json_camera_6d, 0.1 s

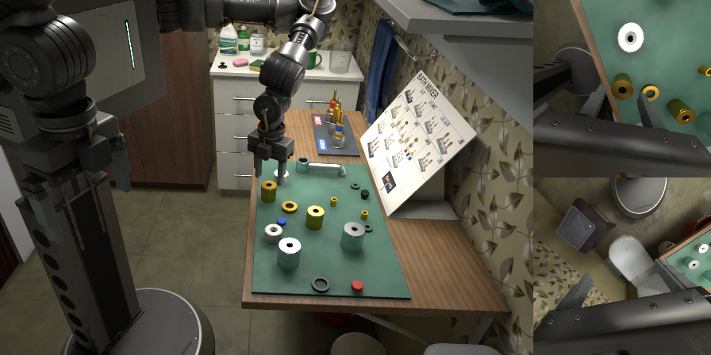R -241 39 537, -4 82 58, 44 -50 74, 110. L 7 -3 1041, -3 81 58, 88 30 -38, 56. Base. Camera 1561, 4 -82 -58
{"right": {"position": [-0.241, 0.039, 0.537], "rotation": [-0.895, -0.284, 0.344, 0.444, -0.504, 0.740], "gripper": 0.110}, "left": {"position": [0.007, -0.003, 1.041], "rotation": [0.483, -0.494, 0.723, 0.875, 0.304, -0.377], "gripper": 0.056}, "base": [0.000, 0.000, 0.000]}

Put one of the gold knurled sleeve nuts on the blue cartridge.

{"right": {"position": [-0.241, 0.039, 0.537], "rotation": [-0.895, -0.284, 0.344, 0.444, -0.504, 0.740], "gripper": 0.110}, "left": {"position": [0.007, 0.000, 1.043], "rotation": [0.483, -0.494, 0.723, 0.875, 0.304, -0.377], "gripper": 0.056}, "base": [0.000, 0.000, 0.000]}
